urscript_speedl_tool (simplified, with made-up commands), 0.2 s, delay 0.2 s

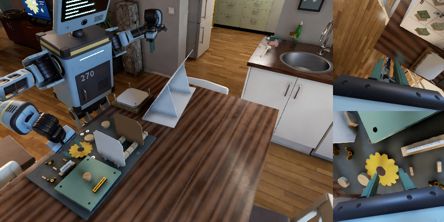R -426 750 651, 17 96 23, -56 29 -77, 51. L -93 564 1338, 1 100 -1, -17 -1 -99, 29. Base. Camera 780, 0 63 78, 100 0 0

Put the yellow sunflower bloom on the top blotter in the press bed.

right: speedl(in_tool([-0.002, -0.005, -0.028, 1.02, 0.00, 0.00]), a=5)
right: rq_move(137)
left: speedl(in_tool([0.000, 0.000, 0.000, 0.00, 0.00, 0.00]), a=5)
left: rq_move(188)
set_base([0.000, 0.000, 0.00])
